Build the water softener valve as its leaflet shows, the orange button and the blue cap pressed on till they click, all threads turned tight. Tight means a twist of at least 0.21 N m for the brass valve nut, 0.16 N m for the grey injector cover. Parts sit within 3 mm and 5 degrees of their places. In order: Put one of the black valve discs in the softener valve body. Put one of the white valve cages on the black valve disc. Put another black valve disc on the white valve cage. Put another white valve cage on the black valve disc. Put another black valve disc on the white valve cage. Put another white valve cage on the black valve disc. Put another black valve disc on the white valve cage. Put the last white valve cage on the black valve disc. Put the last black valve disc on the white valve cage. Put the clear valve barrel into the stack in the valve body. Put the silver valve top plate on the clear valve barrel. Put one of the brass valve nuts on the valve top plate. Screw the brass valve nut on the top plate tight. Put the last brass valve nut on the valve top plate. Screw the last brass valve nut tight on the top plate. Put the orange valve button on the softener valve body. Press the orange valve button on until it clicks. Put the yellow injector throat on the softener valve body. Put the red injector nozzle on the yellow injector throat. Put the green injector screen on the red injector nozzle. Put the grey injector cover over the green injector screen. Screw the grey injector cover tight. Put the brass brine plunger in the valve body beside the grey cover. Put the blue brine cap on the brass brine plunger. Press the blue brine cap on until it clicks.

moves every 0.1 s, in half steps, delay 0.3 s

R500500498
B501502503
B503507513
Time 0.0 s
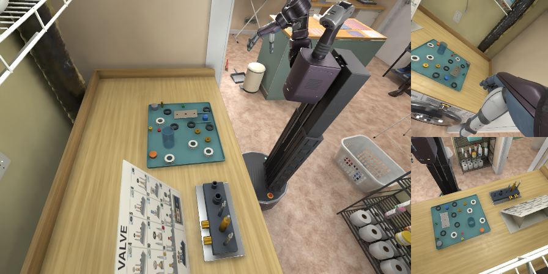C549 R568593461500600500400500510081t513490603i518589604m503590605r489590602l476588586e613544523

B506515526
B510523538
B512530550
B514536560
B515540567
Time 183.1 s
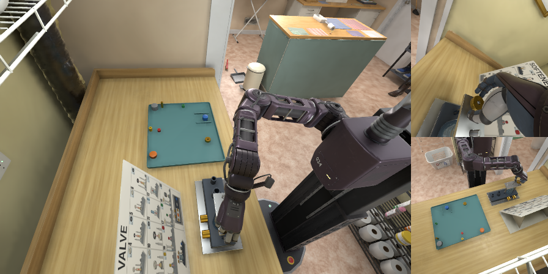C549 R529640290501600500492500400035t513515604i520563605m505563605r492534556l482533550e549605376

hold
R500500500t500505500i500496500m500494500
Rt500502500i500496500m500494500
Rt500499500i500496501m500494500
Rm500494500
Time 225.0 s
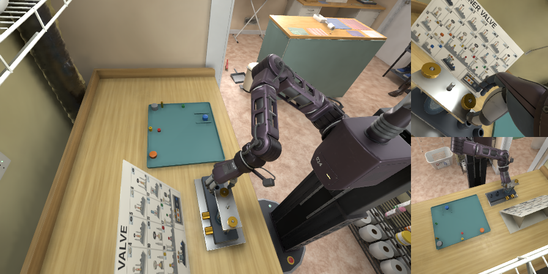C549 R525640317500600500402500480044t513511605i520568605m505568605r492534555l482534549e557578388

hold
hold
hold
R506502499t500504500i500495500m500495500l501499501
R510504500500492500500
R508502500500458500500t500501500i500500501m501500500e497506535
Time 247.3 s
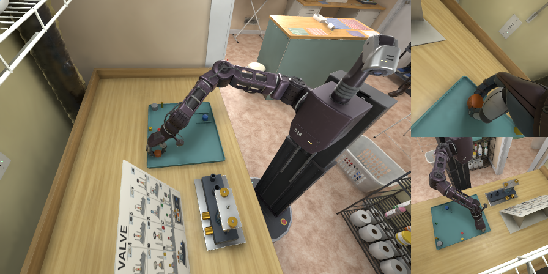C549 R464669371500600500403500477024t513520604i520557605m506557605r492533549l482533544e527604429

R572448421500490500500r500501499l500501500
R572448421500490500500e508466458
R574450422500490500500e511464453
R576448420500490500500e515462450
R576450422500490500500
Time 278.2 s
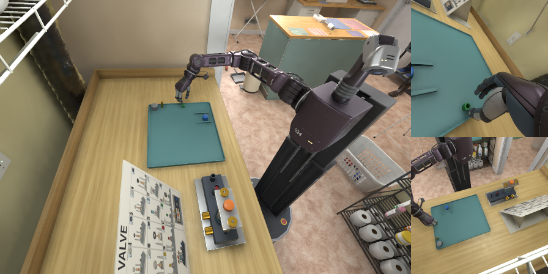C549 R484664456500600500430500428027t512519605i520559605m505559606r492534555l482533550e564620487

hold
R500500498
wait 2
R502522498
R502546498t500502500i500499500m500498499
R502550498t501507499i500497500m500496499
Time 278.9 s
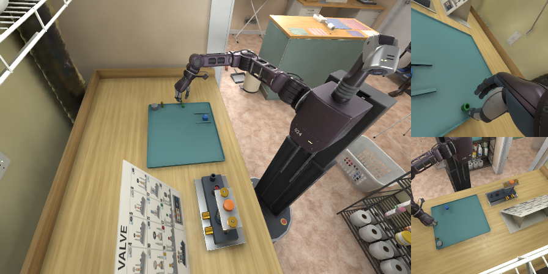C549 R484664456500600500430500428027t512519605i520559605m505559606r492534555l482533550e564620487

R502538498t500502500i500499500m500499500
R502520498i500499500m500499500
hold
hold
Rt500505500i500495500m500495500
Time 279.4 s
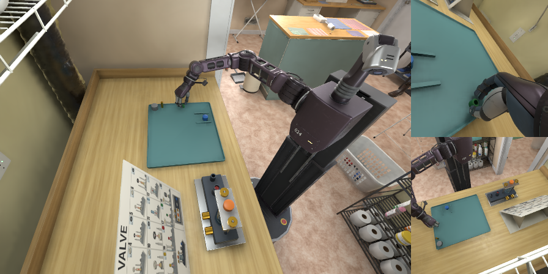C549 R484674456500600500430500428022t513523605i520557605m505557605r492534555l482533550e563620487

hold
Rt500505500i500495500m500495500
Rt500505500i500494500m500495500
Rt500505500i500494500m500495500
Rt500504499i500499499m500499499
Rt501508497i499498498m500497498r500500498l501500498
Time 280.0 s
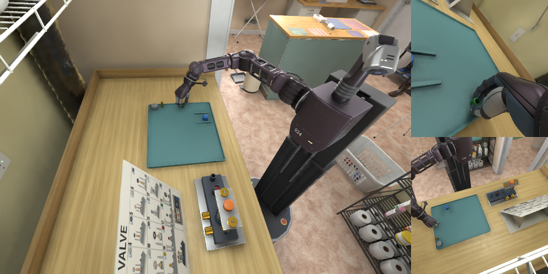C549 R484674456500600500430500428013t513527605i520552605m505552605r492534555l482533550e563620487

hold
Rt500509497i499495499m500494498r500500497
Rl500500498
Rr500500498
Rr500500498l500500498
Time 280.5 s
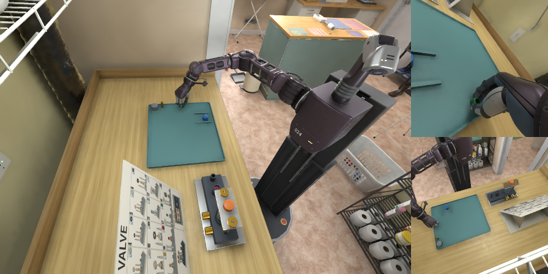C549 R484674456500600500430500428010t513529604i520551605m505551605r492534553l482533548e563620487

hold
R503496495t501509498r500500498l501501498
R505484485t501510497r500500498
R510466469l500501498
R517452442500498500500r500501498
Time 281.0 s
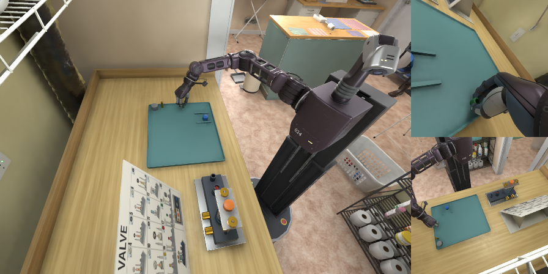C549 R484674456500600500430500428009t513528604i520550605m506550605r492534551l482533546e563620487

R524444416
R527444401
R529444397
R526446395r499501499l500501499
R526448393
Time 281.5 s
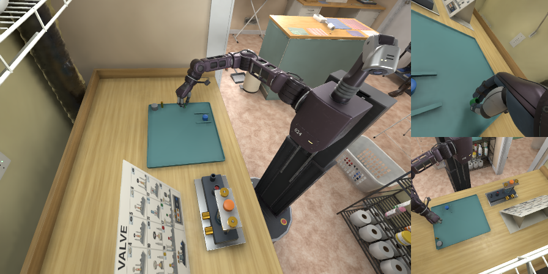C549 R488664442500600500431500428009t513528604i520550605m506550605r492534548l482534544e563619487

R525450389
R524454391500502500500
R523456388e450466453
R525460387500504500500e449458447
R525464389500506500500e450456441
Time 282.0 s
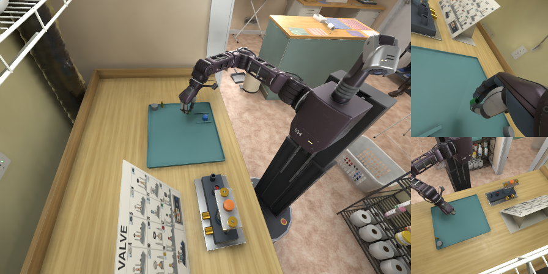C549 R494650415500600500431500428009t513528604i520550605m506550605r491535547l482535543e553614480

R525468389498508500500e450458430
R526472385498508500500e452454424
R526476383500508500500
R528482382500510500500
R530492384498512500500
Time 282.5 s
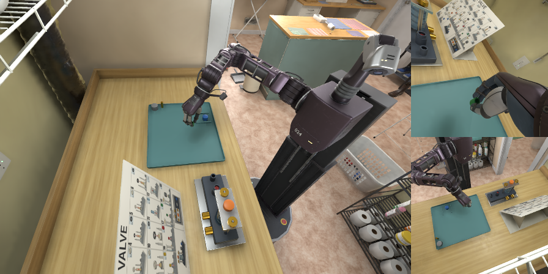C549 R500641386500600500427500431009t513528604i520550605m506550605r491535547l482535543e539602463

R535500385498512500500
R537510387500512500500e478474390
R544522392500514500500e486478389
R551532398498514500500
R561542406498514500500e500492394
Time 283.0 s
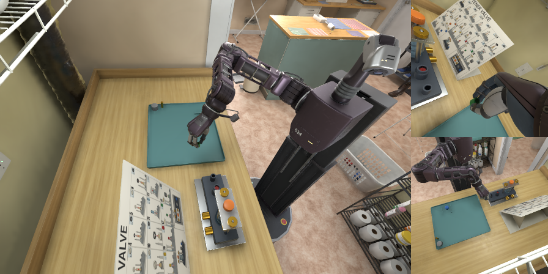C549 R507638356500600500421500438009t513528604i520550605m506550605r491535547l482535543e530593435

R562548421498514500500e509488398
R554542445498512502500e515484420
R544534465500510500500e515484442
R526518485e510490469
R509508496
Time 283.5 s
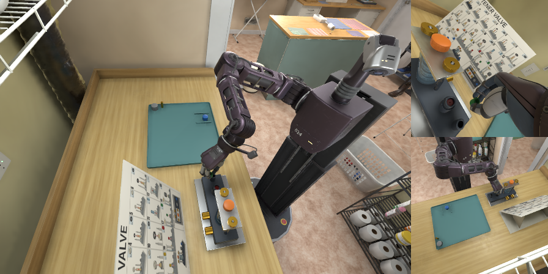C549 R520649332500600500414500449009t513528604i520550605m506550605r491535547l482535543e530590409

R502502500
hold
hold
R504498499
hold
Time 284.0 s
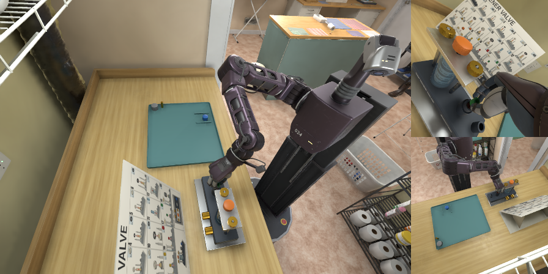C549 R524652329500600500413500452009t513528604i520550605m506550605r491535547l482535543e532589404

R504498501
hold
R504498501
hold
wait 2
R504500499
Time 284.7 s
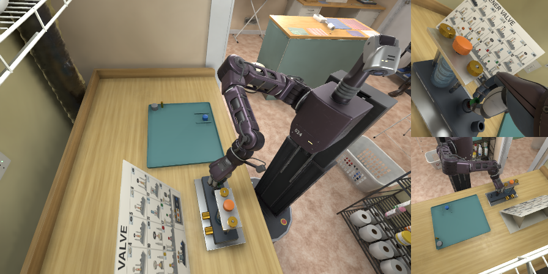C549 R524652329500600500413501451009t513528604i520550605m506550605r491535547l482535543e532589405

R502504500
R502506502
R502508500
R504508499
R504510499
R504510499
R502508500
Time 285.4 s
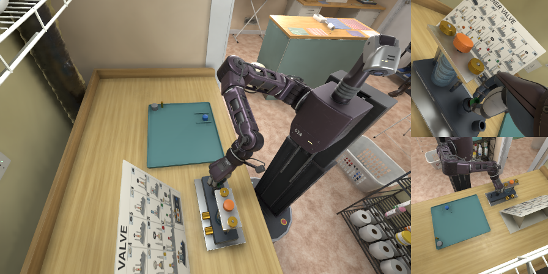C549 R524654329501600500413501452009t513528604i520550605m506550605r491535547l482535543e531590405

R502506500
Rm499494497r500501500
hold
hold
Rt500505499i500498499m500497499
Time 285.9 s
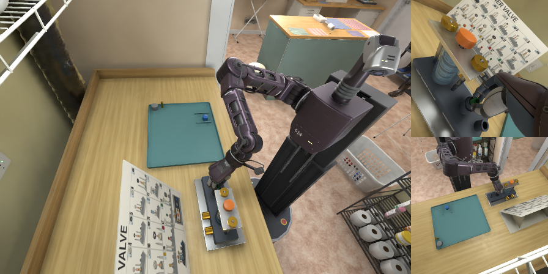C549 R524656329501600500413501451009t513529604i520550606m506550605r491535547l482535543e531591404

Rt499500500i500499500m501500500r500499500
Rt500498500i500502500m501503500
Rt500496500i500504500m500505500
Rt500493500i500508500m500508500r500500501l500500501
Rr500498503l501497503
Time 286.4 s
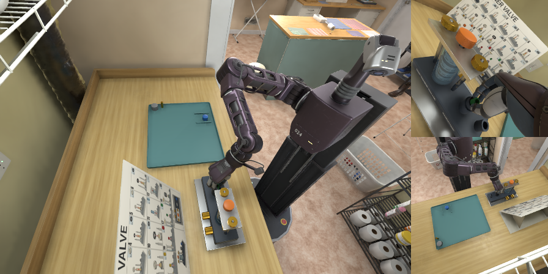C549 R524656329500600500413501451012t513527605i520551606m506551605r492535547l482535543e531591404

Rm500503500r500499505l500499504
Rt500499500i500501500l501498504
Rr500500502l500500504
Rr500500502
hold
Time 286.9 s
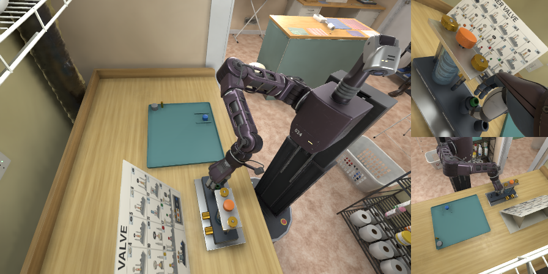C549 R524656329500600500413501451025t513520605i520559606m506558605r492534551l482533546e531591404

R504496499r500500502l500500501
R499492504r500500502
R489486514500504502500
R472486536500510502500t500489500i500510500m500510500l501500501
R453494562500516500500r500500501e492496561
R437502584500520500500m500509500e491502577
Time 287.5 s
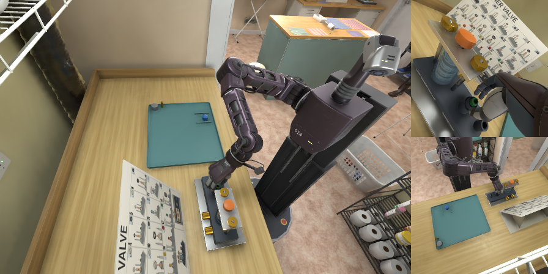C549 R524655330500600500412500452025t513521605i520558606m505558605r492534554l482533549e531590406

R432506591500522500500e493506579
R431506593500522500500
R435506592500522500500
R437506594500522502500
R435506596500524502500e508514574
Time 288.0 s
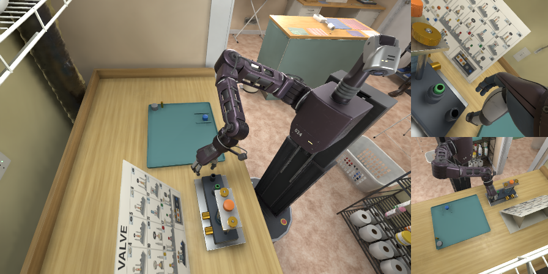C549 R509655349500600500406500466046t513510605i520568606m506569605r492534555l482533550e529591425

R437506596502524500500e511512567
R439506595502524500500e512516563
R442504597500524502500e517516564
R442504597500524502500
R442504597500522500500
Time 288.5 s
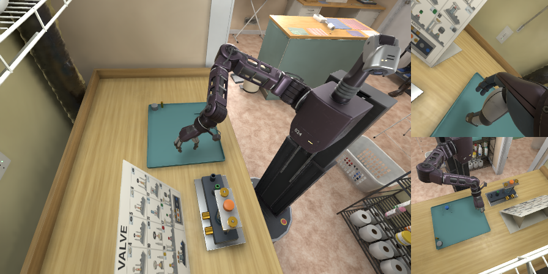C549 R492657374501600500401501486046t513510605i520568606m506569605r492534556l482533550e531596443

R442504599502522500500
R444506599502524500500
R444506599500524502500
R444504599500524502500
R445504603502524502500
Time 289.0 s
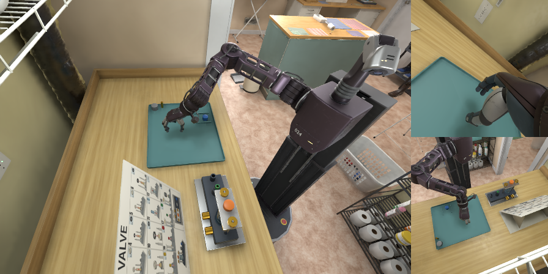C549 R476658400501600500400501507046t513510605i520568606m506569605r492534556l482533550e536601456

R446504600502524502500
R444506601500524502500
R444506599500524500500
R441508595500524500500
R446508580500522502500
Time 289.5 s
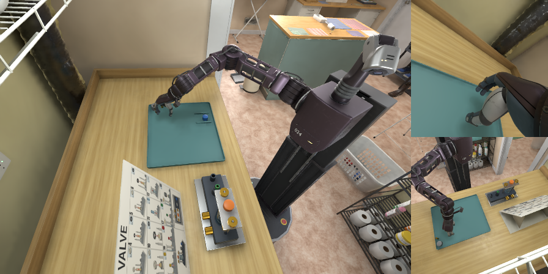C549 R461660427500600500404500528046t513510605i520568606m506569605r492534556l482533550e538606461

R456508557502516502500
R472504532502510502500
R488500513
hold
hold
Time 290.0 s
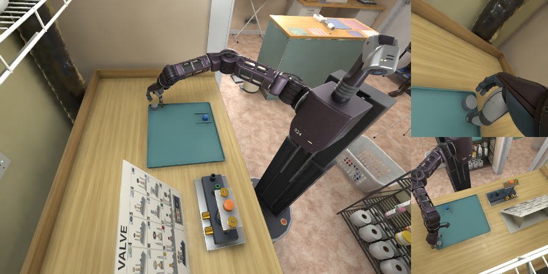C549 R448662448501600500411501545046t513510605i520568606m506569605r492534556l482533550e534609455

hold
hold
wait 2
R504498497
hold
hold
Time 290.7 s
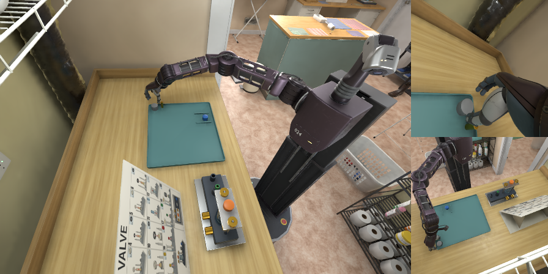C549 R447662448500600500411500546046t513510605i520568606m506569605r492534556l482533550e533609455

hold
R502522500
R502546500t500502500m500499500
R502550500t500507499i499497499m500497499r500500499l500500499
R504538497t500501500i499500500m500499500r500501500l500500499
R504518497t500508499i499496499m500496499r500500499
R504506499t500499500i500499500m500499500r500500501l500500501
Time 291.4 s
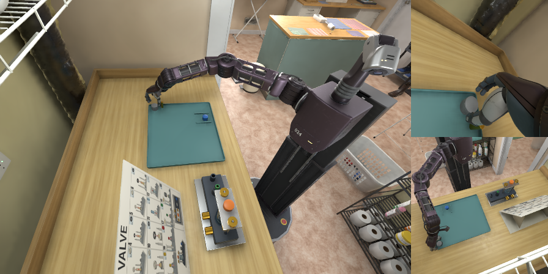C549 R447670448500600500411500546043t513512605i520568606m505568605r492534555l482533550e533612453

Rt500499500l500500501
Rt500503500i501495500m500495500
Rt500504500i500490500m500490500
Ri500496500m500493500
Rt500504500i500496500m500496500
Ri500499500m500499500r500500499
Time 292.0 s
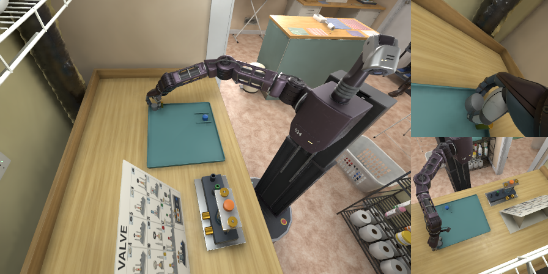C549 R447673448500600500411500546035t513516604i520563605m505563605r492534556l482533550e533613453

Rt501511498i500495499m500496499r500500498l500500498
Rt501518495i499492498m499492497r500500497
Rt501519495i499491498m499491497l501500498
Rt501519495i499490498m500489497r500500498l501500498
Rm500489496r500500498
Rr500500498l500500498
